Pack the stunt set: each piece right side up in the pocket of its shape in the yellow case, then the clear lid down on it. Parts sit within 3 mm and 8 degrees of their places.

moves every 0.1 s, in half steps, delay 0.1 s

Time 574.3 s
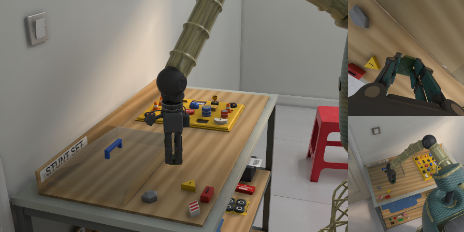C522 R494657561499600500497500600033e556515621

R536494630501518497500e533464579
R537498628502518499500e535468575
R538500629502518499500e537472574
R536500630500518500500e537474574
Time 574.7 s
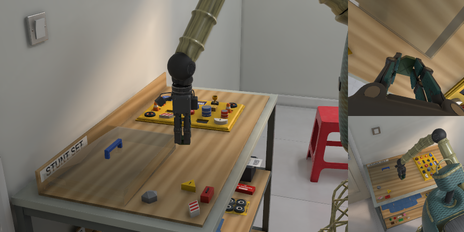C522 R503655592500600500510500599033e565505643

R536500630500518500500e538478573
R535500629502518499500e540480572
R535502629502518499500e541486573
R534502627502516499500e541488573
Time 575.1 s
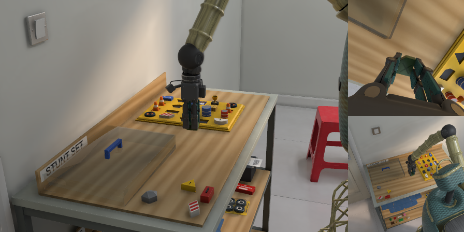C522 R511655620500600499524501597033e574501660

R534504618502514499500e541492569
R532508608502510499500
R525516586502508499500
R516520563
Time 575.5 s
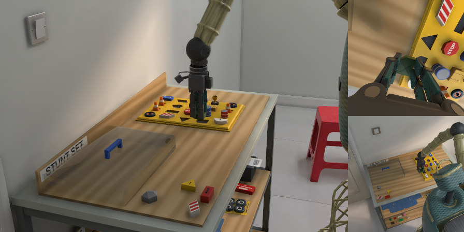C522 R518657645500600499533501594033e581500673

R508522532
R501518509
R499510498
R501504497500502500500
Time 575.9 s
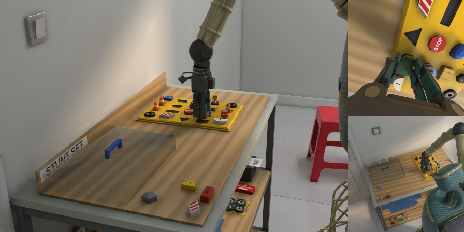C522 R520661651500600500534500594033e581502675

hold
hold
hold
R499504498
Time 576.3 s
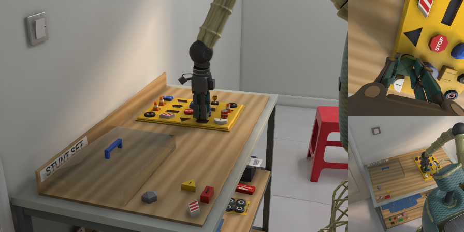C522 R520661651500600500535500594033e581502675

R501508497
R502510499
R502510499
R500510500
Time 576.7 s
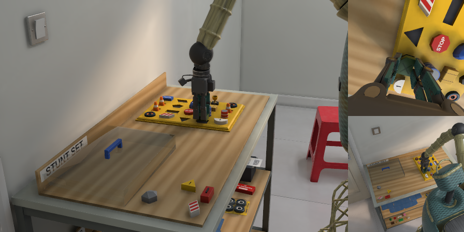C522 R520663651500600500535500594033e579503674

R500508500
R500508500
R502510499
R500512500
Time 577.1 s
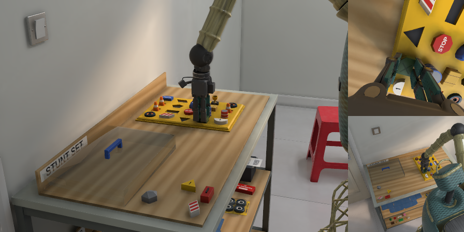C522 R520665651500600500535500594033e578504673

R499510498
R499504498
hold
hold
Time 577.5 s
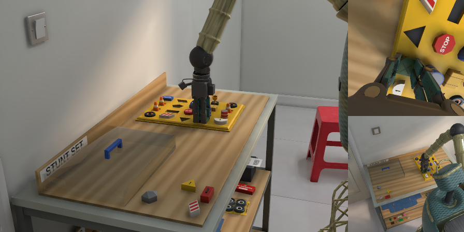C522 R520666651500600500535500594033e577505673

R500502500500500500510
R500502500500500500507
hold
hold
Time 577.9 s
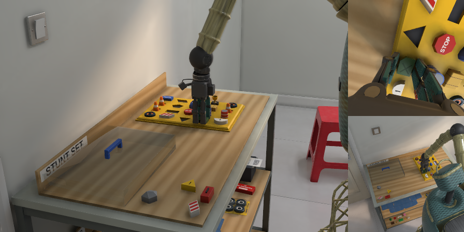C522 R520667651500600500535500594040e577505673

R501484497e510492508
R501456497e529476513
R492442472e525468494
R476448428500504500500e500472458
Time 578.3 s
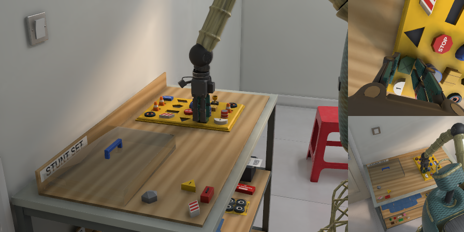C522 R520661650500600500535500594040e581501674

R462466389500506500515e473484427
R456484372500506500500e460496414
R457492371500508500500e457504409
R458496375500510500500e457510409
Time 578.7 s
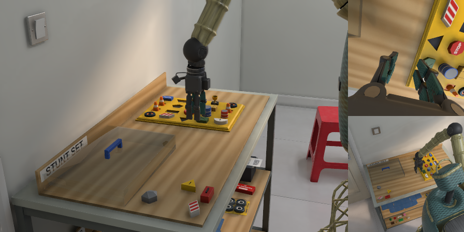C522 R512655627500600500539500592055e574499656

R457500374500510500500e458514410
R457502371500510500500e461518411
R458500373498510501500
R457498374498510501500
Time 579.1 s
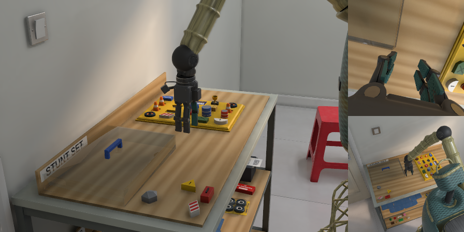C522 R502654599500600501546499589055e565503636

R457498374498510501500
R457500374498510501500e473530415
R458500373498510501500e475534419
R458500375498510501500e476540420
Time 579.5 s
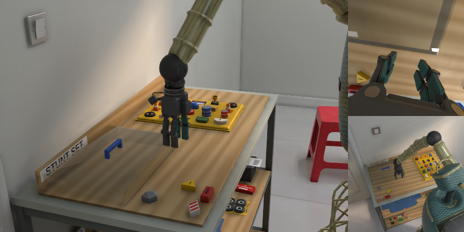C522 R493654572500600500553499585055e559509617

R458500375498510501500e469554446
R457500374498510501500e458572479
R457500381499508503500e454584494
R460500391499506503500e455588493
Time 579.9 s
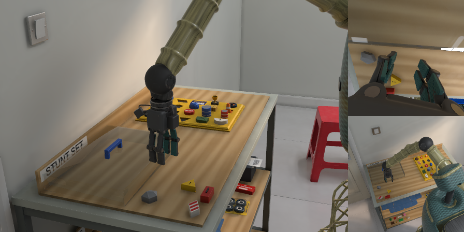C522 R484654545501600500559499581055e551524609

R467500405498506501500e465578482
R474500424e474566481
R481500446e482552490
R487500468499502503500e486536497
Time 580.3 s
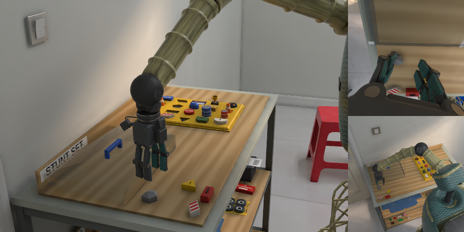C522 R478654527501600500561499579055e546536605

R492500484e493520500
R499500494
hold
hold
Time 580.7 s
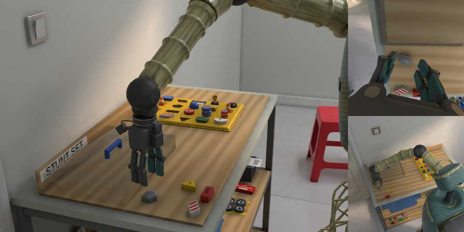C522 R476655522500600500562500578055e544541605

hold
R498534501500496500500
R498564501500492500500e482554504
R498570501e479566515
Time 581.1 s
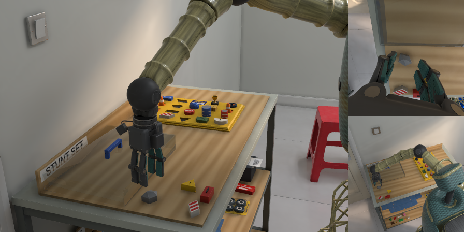C522 R476659523500600500560500580055e543546605

R499552503500498500480e485550514
R503526501e494522501
hold
hold
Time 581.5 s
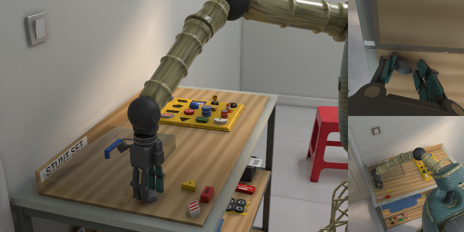C522 R476668523500600500559500581044e541553606

R498500501
hold
hold
hold
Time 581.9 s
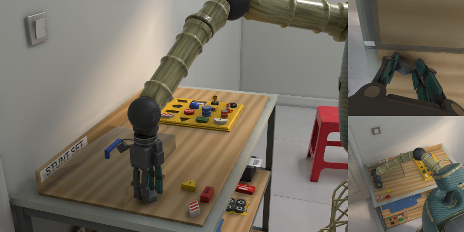C522 R476668523500600500559500581043e541553606

R502472499
R502442503
R502420522500502500500e512448530
R508420547500504500500e512444554
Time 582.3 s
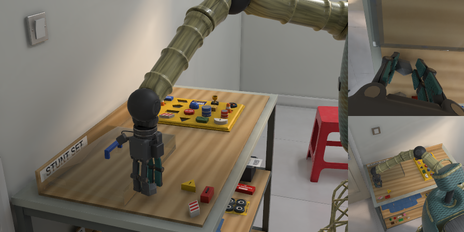C522 R476660524499600500559500581043e542548607

R510444584499508498500e515444578
R513474615499512498500e516452594
R515492630499514498500e517460600
R516496631501514497500e521464598
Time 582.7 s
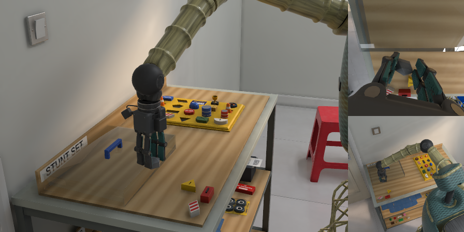C522 R479650546499600499565501576043e546534628

R517500629502516499500e523470594
R518502628502518499500e527472592
R517500629502520499500e532474589
R515498630502520499500e535476587
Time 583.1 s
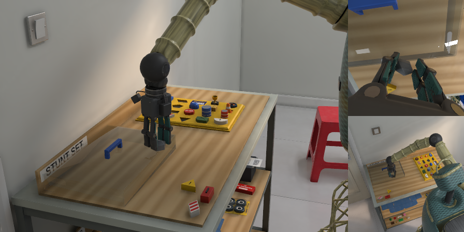C522 R482650574499600500575501567043e552527648

R515500627500520500500e536478584
R515498627500520500500e537480583
R515500627501522497500e540484579
R515500627502522499500e541488578
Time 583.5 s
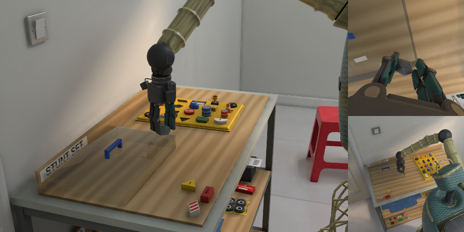C522 R486650602500600499584500554043e561523666

R514500628502522499500e545488576
R517500629500522500500e545490573
R515500627500522500500e547494572
R515498627502520499500e548496569
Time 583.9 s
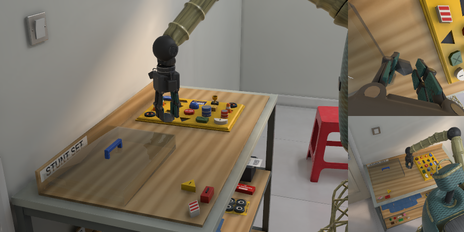C522 R489650626500600499591501541043e568522679

R515500627502520499500e548500566
R515500627502520499500e550502565
R517500629502518499500e551504563
R515498627500518500500e551506560
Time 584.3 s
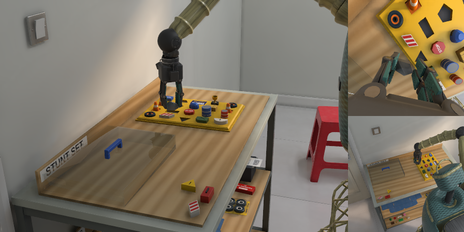C522 R493650657500600500597500526043e582522698

R514502625500516500500e549512556
R515508623502514499500e544516552
R514518614503512501500e536520546
R512526599503510501500e526524538
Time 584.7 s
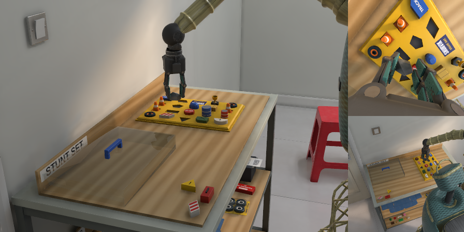C522 R496652683500600499599500515043e592526709

R508536570502508499500
R505540542500506500500
R502534518
R500522504
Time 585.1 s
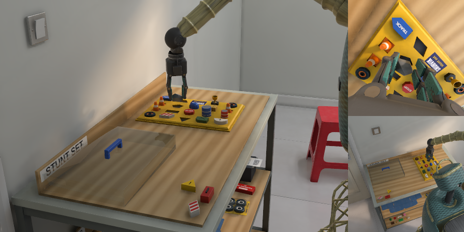C522 R497660694500600499599500511043e593531713

R501510497
hold
hold
hold
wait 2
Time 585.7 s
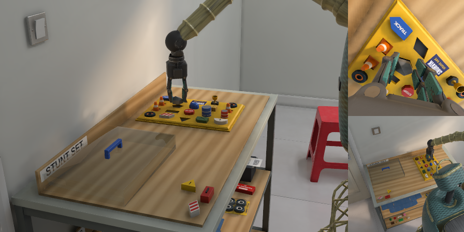C522 R497661694500600500599500511043e592531713

R501502497
R502506496
R502510496
R501510497
R500508500
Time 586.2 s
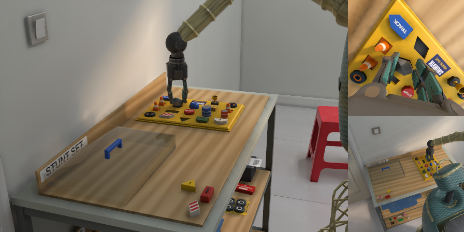C522 R498663694500600500599500511043e591532713

R500508500
R502510499
R501510497e498510504
R499508498
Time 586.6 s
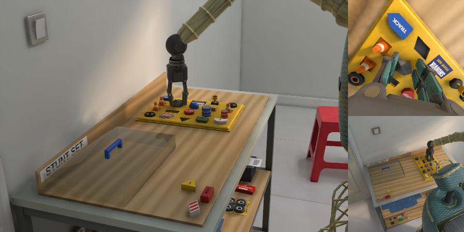C522 R498665694500600500599500511043e591533713

R500508500
hold
hold
hold
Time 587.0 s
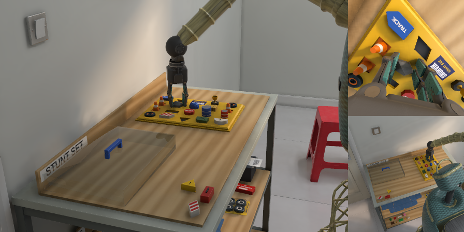C522 R498667694500600500599500511043e590534713

R500500500500500500510
R500500500500500500507
hold
R501498497
R501482497
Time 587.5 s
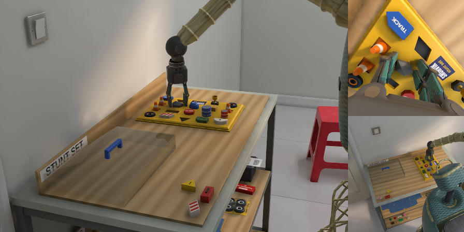C522 R498667694500600500599500511050e590534713

R502456499
R502432487500496500500e522466498
R502418466500488500500e522460493
R503430432502476499500e509460485
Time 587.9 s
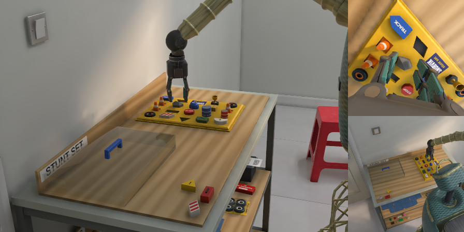C522 R498656692500600500599501513050e595527713

R504460396502462499500e489470474
R504486375500450500500e473484468
R504496370500440500500e466492465
R507498371500434500500e463498464
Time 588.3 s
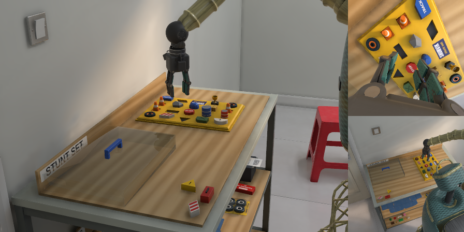C522 R499649670500600500590500543050e590523706

R507498371500430500500e459504464
R506500369499426498500e459506464
R506500369499422498500e454512460
R507502371500418500500e453514459
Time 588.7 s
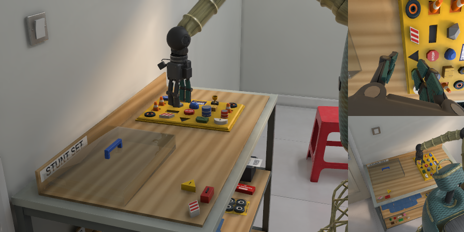C522 R500648646500600500562500579050e583523700

R507500371500416500500e452518457
R507500371500414500500e452520452
R505500372497414499500e451520448
R505500372497414499500e449522445
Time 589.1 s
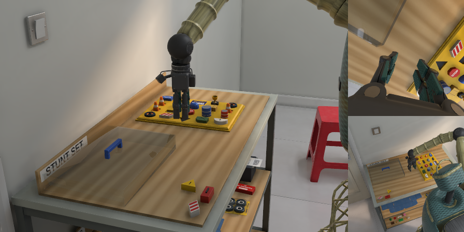C522 R501649614500600501495499600050e570527686

R507498371500414500500e449524440
R507500371500416500500e450526435
R507500371498418501500e450528432
R507500371498420501500e453528428
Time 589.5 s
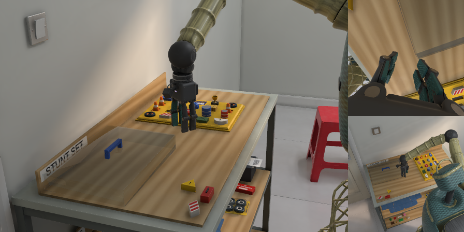C522 R502649587500600501437500578050e559532672

R507500371498424501500e454530423
R507502371500428500500e455532417
R505506372500434500500e458532413
R506512381498442501500e462534413
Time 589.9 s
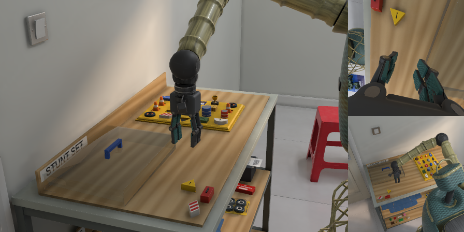C522 R504649562500600500407500538050e551537659

R506522393498452501500e468536419
R504530412498462501500e474536429
R503536437498472501500e480536449
R501534464498482501500e486530471
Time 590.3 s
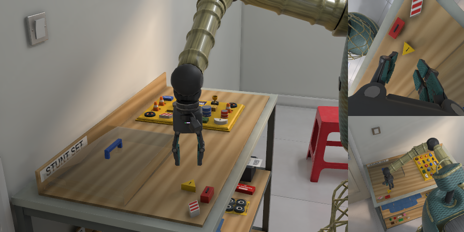C522 R505654537500600500400500498050e543547638

R500528486500490500500e492520484
R501516497e497512495
hold
R500500500498500501500
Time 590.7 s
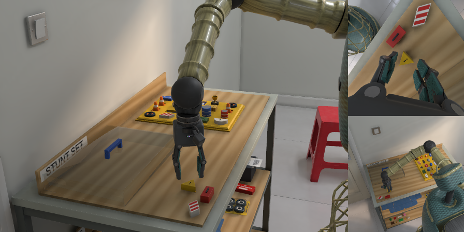C522 R505659534500600500400501492050e542550636

R500500500
hold
R500512500
R503534501500498500500
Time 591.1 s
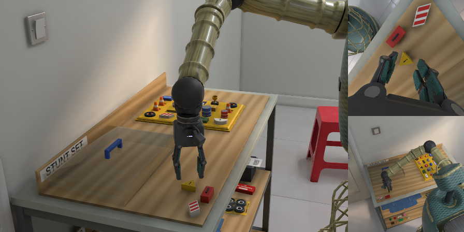C522 R505659534500600500400500492050e542550636

R503544501
R500540500e493524493
R499524498501500502470e495518496
Re498508501
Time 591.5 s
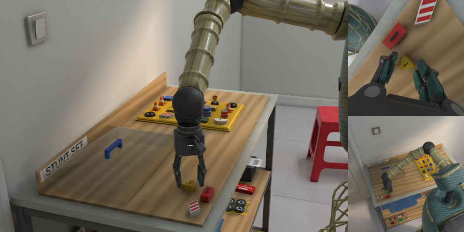C522 R505668534500600500400500491050e540555635

R500502500500500500500
hold
hold
hold
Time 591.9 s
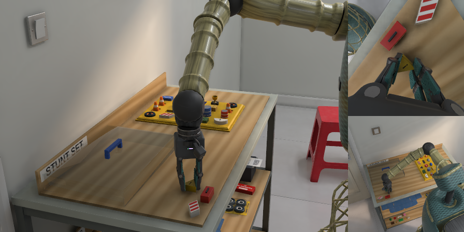C522 R505668534500600500400500491029e540555635

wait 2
R500474504500506500500
R501448516500516500500
R501436554500536500500e522446550
R500444592500554500500e530446578
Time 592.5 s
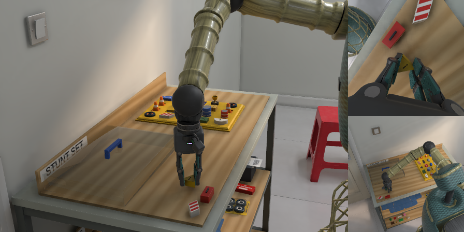C522 R505661537500600500400500499029e543548640

R499462616499568498500e535448591
R498480621499578498500e538454587
R499492619501584497500e538460580
R498496614502584499500e537464571
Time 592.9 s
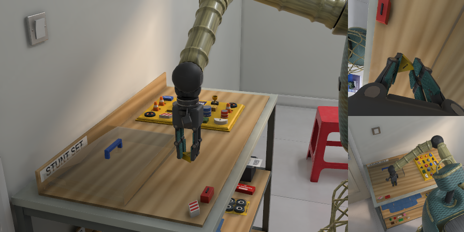C522 R505654561499600499413500550029e551538659

R498498610502584499500e537466564
R499500604500584500500e539464556
R499500600500584500500e539468551
R498498598500584500500e540468548
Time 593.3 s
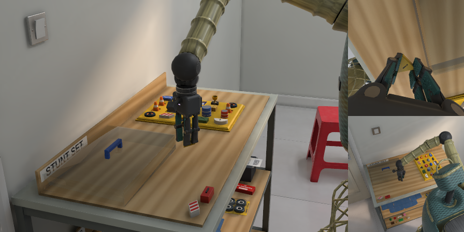C522 R504654584499600500460500591029e559530672

R499500600502584499500e537472545
R499500600501584497500e538472542
R500500602499584498500e539472539
R498500603500584500500e540472538
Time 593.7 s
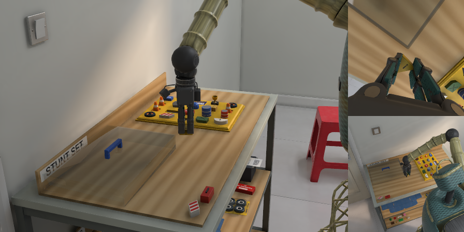C522 R504654606500600500521500598029e568524682

R500500606502586499500e539476537
R498500610502584499500e541476536
R496500615500582500500e542480537
R497504617500578500500e540486538
